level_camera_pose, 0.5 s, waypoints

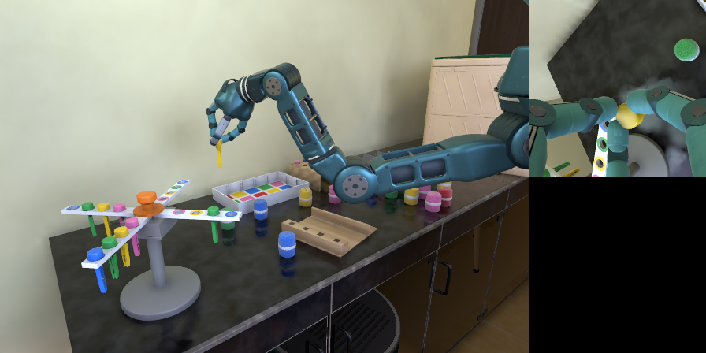R -129 176 853, -51 78 37, 64 63 -45, 14, tips 0 -10 147, 15 9 151, -16 9 151. Base. Camera 475, -1 32 95, 100 4 0
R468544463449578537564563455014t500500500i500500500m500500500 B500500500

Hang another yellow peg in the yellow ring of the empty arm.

R444540428442578524572563471000i486492493m514492493
